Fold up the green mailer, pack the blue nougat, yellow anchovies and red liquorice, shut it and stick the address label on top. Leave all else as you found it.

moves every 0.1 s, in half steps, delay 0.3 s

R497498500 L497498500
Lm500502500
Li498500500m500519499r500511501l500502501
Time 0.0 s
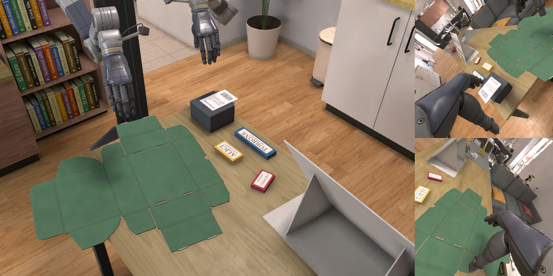C540 R438673500500600500531500405096t515488623i521606624m504606625r487607622l472604602e402670578 L492673570500600500469500595096t515512623i521394624m504394625r487393622l472396602e514669649

Li496500500m500544485r500542494l502524507
Li495500500m501555462r502563467l506554496
Lm502541456r503551448l507561468
R497500503 Li498500500m502517469r502523457l505538455
Ll501511465
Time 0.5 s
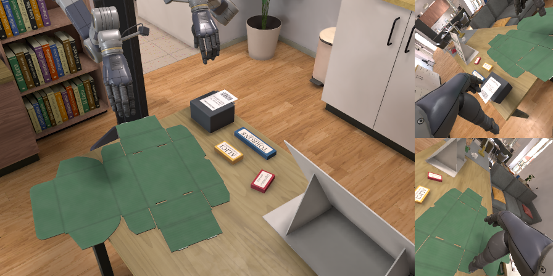C540 R438673500500600500531500405096t515488623i521606624m504606625r487607622l472604602e403670578 L492673570500600500469500595086t515512623i518395624m504428617r487423620l473411608e514669649

Lm500501494l500500486
Lm500500496r500500498l500499494
Rm500498500 Lm500500497r500500498
Ri498500500m500481499r500489501l500498501 Lr500500498
Ri496500500m500456485r500458494l502476507 Lr500500498
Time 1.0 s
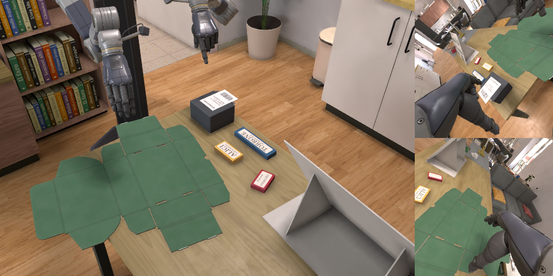C540 R438673500500600500531500405096t515488623i521606624m504606625r487607622l472604602e402670578 L492673570500600500469500595072t515512623i515395624m506456577r490461570l478462563e514669649

Ri495500500m502445462r502437467l506446496
Rm502459456r503450448l507439468 Lr500500498
Ri498500500m502483469r502477457l505462455 Lr500499499
Rl501489465 Lr500499499
Rm500499494l500500486
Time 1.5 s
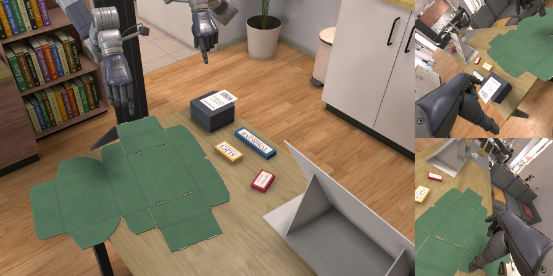C540 R438673500500600500531500405076t515488623i517605624m505552599r488550602l476562605e402670578 L492673570500600500469500595072t515512623i515394624m506456575r490461568l478461560e514669649

Rm500500496r500500498l500501494
Rm500500497r500500498 Le513486506
Rr500500498 Le535462514
Rr500500498 Le549444519
Le550434518
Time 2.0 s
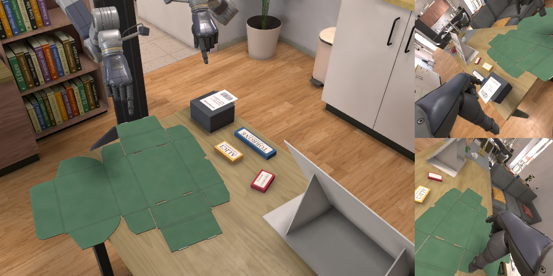C540 R438673500500600500531500405072t515488623i515605624m506544575r490539570l478539561e402670578 L492673570500600500469500595072t515512623i515394624m506456575r490460566l478461560e514669649

Rr500500498 Le547430515
Rr500501499 Le544428513
Rr500501499 Le539424509
Le535422508
Le530420504
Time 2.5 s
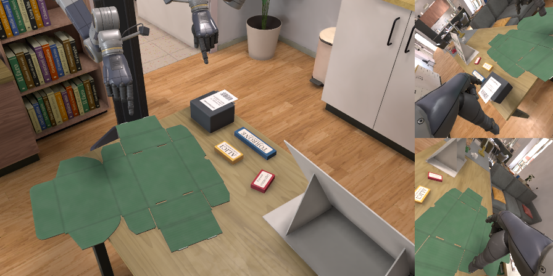C540 R438673500500600500531500405072t515488623i515605624m506544575r490539567l478539560e402670578 L492673570500600500469500595072t515512623i515394624m506456575r490460566l478461560e525654653

Le526418500
Le523412501
Le517414498
L497500503e508426494
Le502458494
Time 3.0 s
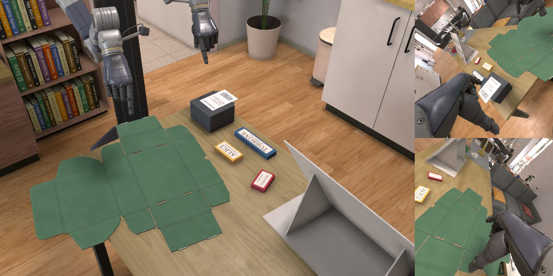C540 R438673500500600500531500405072t515488623i515605624m506544575r490540566l478539560e402670578 L492673570500600500469500595072t515512623i515394624m506456575r490460566l478461560e534632655

hold
hold
hold
R499496502
R501492498498496499500
R507486495500490497500e498494483
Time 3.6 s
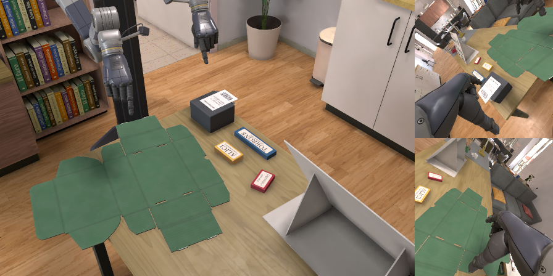C540 R438673500500600500531500405072t515488623i515605624m506544575r490540566l478539560e402670578 L492673570500600500469500595072t515512623i515394624m506456575r490460566l478461560e536617654

R511476493500484497500e493490471
R515468491500478497500e491484464
R517462488498470496500e486480457
R514454486495466496500e479476449
R509450486496462499500e473472444
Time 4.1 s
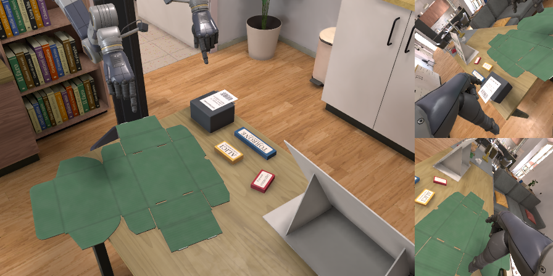C540 R441669498501600500539499408072t515488623i515605624m506544575r490540566l478539560e402669575 L492673570500600500469500595072t515512623i515394624m506456575r490460566l478461560e536617655

R501448486494458501500e466468438
R493448486492454504500e457464436
R481450485492454506500e447460435
R470456486494452508500e437456435
R456462487495452509500e427454437
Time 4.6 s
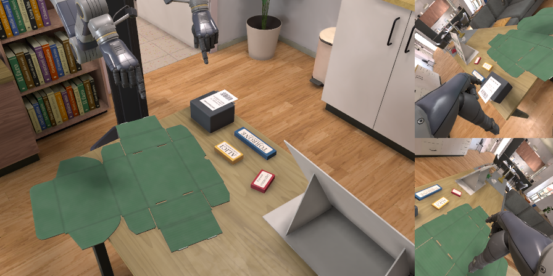C540 R444657494502600496569496428072t515488623i515605624m506544575r490540566l478539560e396662561 L492673570500600500469500595072t515512623i515394624m506456575r490460566l478461560e536617655

R442468489495454512500e419450444
R430474491499456514500e414448453
R420482494503458513500e410448462
R413488496504462511500e408448471
R407490496507468511500e407448481
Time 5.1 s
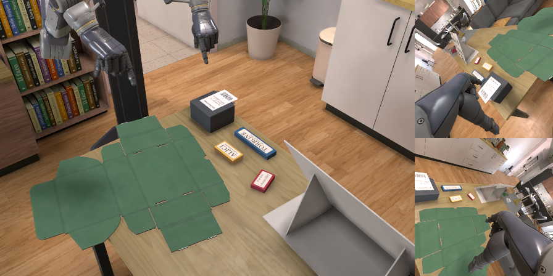C540 R433646490494599489593502464072t515488623i515606624m506544575r490540566l478539560e378650544 L492673570500600500469500595072t515512623i515394624m506456575r490460566l478461560e536617655

R405492499508472509500e411448489
R408492502511476506500e419452498
R412494506510480503500e428456503
R420494506509484502500e435460506
R430494507509486502500e447464508
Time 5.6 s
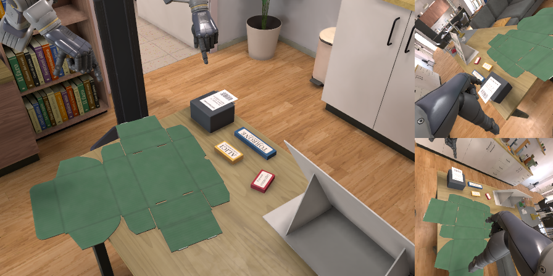C540 R409644489487599491599513496072t515488623i515606624m506544575r490540566l478539560e352636538 L492673570500600500469500595072t515512623i515394624m506456575r490460566l478461560e536617655

R440494507508490499500e457470508 L499498502
R454494506506494499500e467476509
R469496506504496501500e482486506
R485496506503498500500e493492502
R495500503
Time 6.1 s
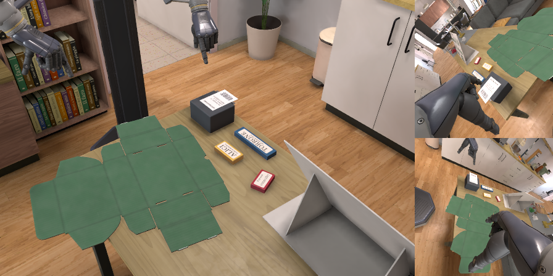C540 R389642490486599497599514510072t515488623i515606624m506544575r490540566l478539560e335626540 L492673570500600500469500595072t515512623i515394624m506456575r490460566l478461560e536617655

hold
hold
hold
hold
hold
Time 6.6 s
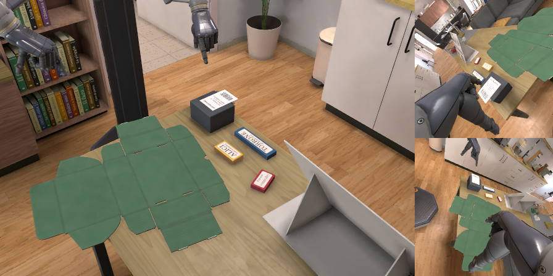C540 R386642491486599499598514512072t515488623i515606624m506544575r490540566l478539560e332624541 L492673570500600500469500595072t515512623i515394624m506456575r490460566l478461560e536617655

R499498504
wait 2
L486468530505520509500t500498500i500501500
R499498502 L473438558512538517500t500490501i500509501
L467424569512546520500t500487501i500512501
L464424566512548523500t500492501
L462426562514548524500t500494500i500507500
L464428559514548524500t500495501i500506501m500500499r500500499l501500499
L463428558514548524500t500488500i500512501m500500497r500500497l501500498
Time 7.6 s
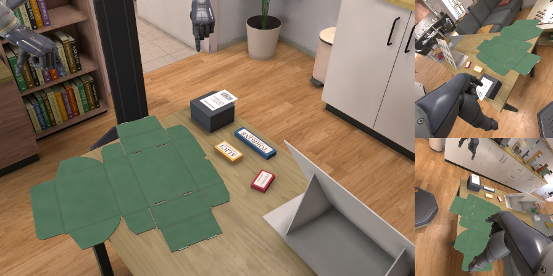C540 R386642491486599499598514512072t515488623i515606624m506544575r490540566l478539560e332624541 L487663579491599508491491599059t515503624i516403625m506456575r490460566l478461560e532609668

L465434554512544523500t500499500i499500500m500501500r501500500l501500500
L478458536509530515500m500500501r500500501
Ll500500501
L497496503i500498500
hold
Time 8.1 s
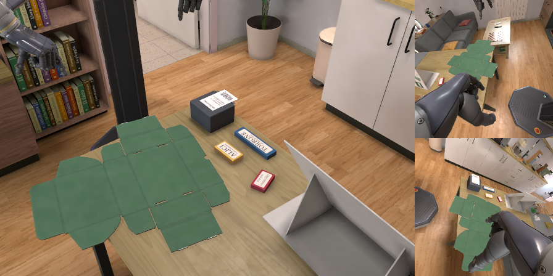C540 R386642491486599499598514512072t515488623i515606624m506544575r490540566l478539560e332624541 L477643595478594526535483592041t515492625i515415626m506456573r490460565l479461559e530612674

hold
hold
L499500504
hold
hold
hold
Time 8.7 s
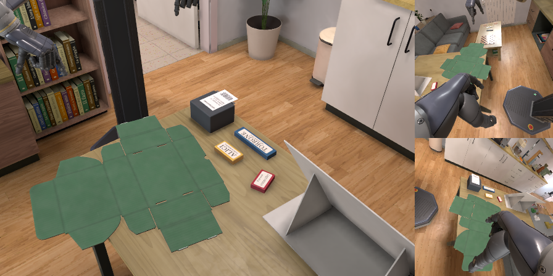C540 R386642491486599499598514512072t515488623i515606624m506544575r490540566l478539560e332624541 L476641597477593529541482590049t515497624i515410625m506456574r490460566l479461560e531612673

B500501499
B500505497
B500511493
B500518489
B499524485
B499529482
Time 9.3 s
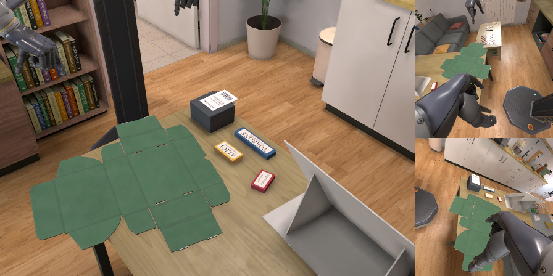C540 R386642491486599499598514511072t515488623i515606624m506544575r490540566l478539560e333624541 L476641597477593529541482589049t515497624i515410625m506456574r490460566l479461560e531612673

B500534478
B500539475
B500544472
B500549469
B500553467
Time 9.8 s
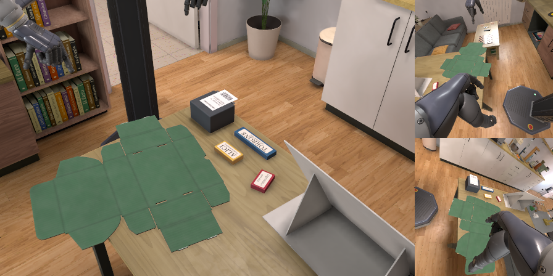C540 R390642497486599499599514505072t515488623i515606624m506544575r490540566l478539560e339624550 L487641598479593530546482587049t515497624i515410625m506456574r490460566l479461560e546612670

B500556464
B500560462
B500563460
B501566459
B501568457
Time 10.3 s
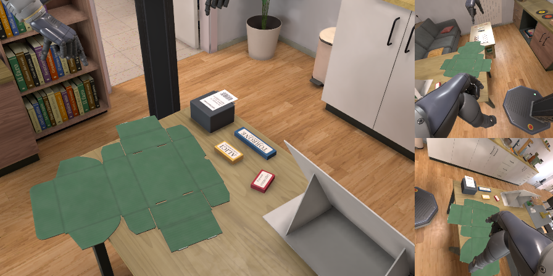C540 R399642508486599501599514493072t515488623i515606624m506544575r490540566l478539560e355624567 L507641596483593533556482581049t515497624i515410625m506456574r490460566l479461560e574612660

B501570456
B501570455
B501571455
B500571454
B500571455
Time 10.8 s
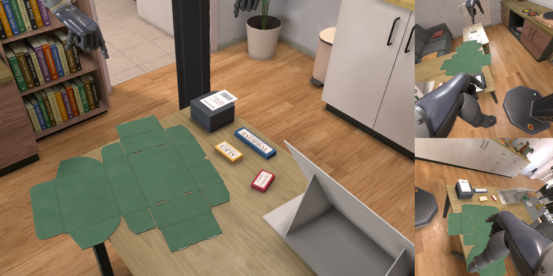C540 R412642520487599503596514478072t515488623i515606624m506544575r490540566l478539560e378624585 L533642590488593535569482571049t515497624i515410625m506456574r490460566l479461560e609612643

B501570455
B501569456
B501567457
B501565459
B500562461
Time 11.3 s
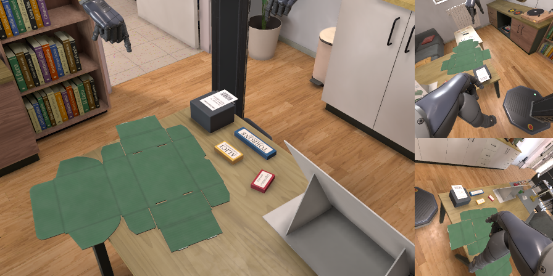C540 R428642531487599505591514461072t515488623i515606624m506544575r490540566l478539560e406624601 L559641579494593536580482558049t515497624i515410625m506456574r490460566l479461560e644612618

B500559463
B500555465
B500551468
B500546471
B500542473
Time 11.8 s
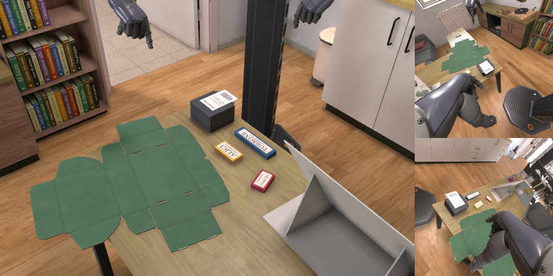C540 R444642538488599508584514448072t515488623i515606624m506544575r490540566l478539560e433624611 L581642565500593537588482545049t515497624i515410625m506456574r490460566l479461560e670612591

B500537476
B499532480
B499526483
B500521487
B500515491
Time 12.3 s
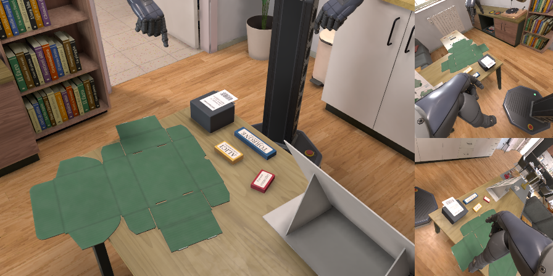C540 R456642541489599509578514439072t515488623i515606624m506544575r490540566l478539560e453624615 L595642554504593537592482535049t515497624i515410625m506456574r490460566l479461560e687612569

B500509494
hold
B503503496
B508508491
B513514483
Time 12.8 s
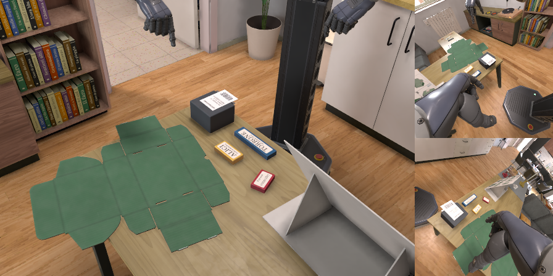C540 R461642542489599509575514435072t515488623i515606624m506544575r490540566l478539560e461624616 L601642548505593537594482531049t515497624i515410625m506456574r490460566l479461560e693612560

B518520476
B523525470
B528530465
B533534460
B537537455
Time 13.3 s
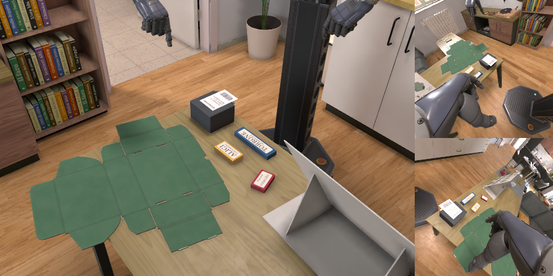C540 R458642542490599510572514432072t515488623i515606624m506544575r490540566l478539560e463624615 L598641541508593536595482526049t515497624i515410625m506456574r490460566l479461560e691612548

B540540450
B543543446
B546546443
B548548441
B549549439
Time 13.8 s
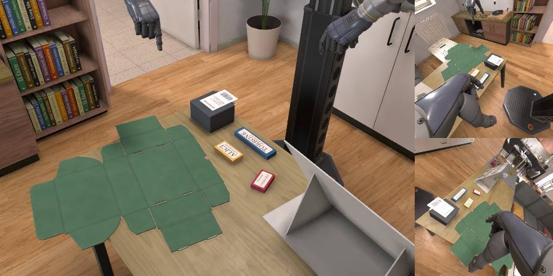C540 R453642538492599511560514421072t515488623i515606624m506544575r490540566l478539560e468624609 L590641515513593534598482511049t515497624i515410625m506456574r490460566l479461560e683612507

B550550438
B551550437
B551550438
B550549439
B548548441
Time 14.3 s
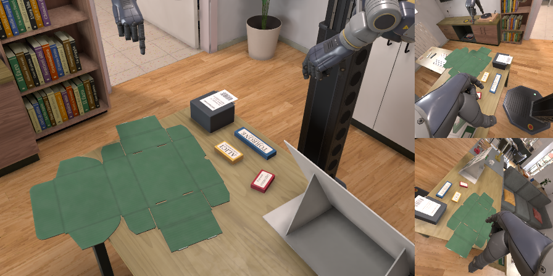C540 R443642534494599513541514410072t515488623i515606624m506544575r490540566l478539560e474624601 L572642481520593531598482489049t515497624i515410625m506456574r490460566l479461560e660612452

B545546443
B543543447
B540540451
B536536455
B531532460
